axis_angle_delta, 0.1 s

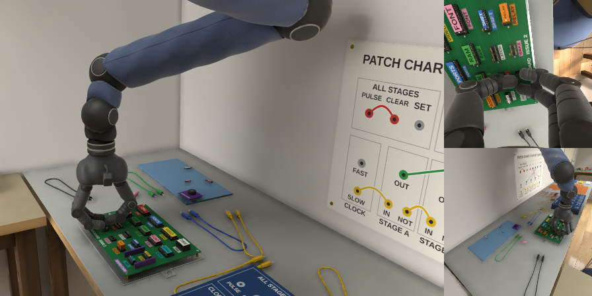R 476 -207 30, 0 0 -100, -53 85 0, 0, tips 0 -12 158, 15 12 160, -15 8 158. Camera -346 -635 507, 94 18 -30, 20 -98 4

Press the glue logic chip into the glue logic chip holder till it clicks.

position: 0.0 0.0 -0.4; thumb: 0.0 0.2 -0.2; index: 0.0 -0.4 -0.2; middle: 0.0 0.0 0.0
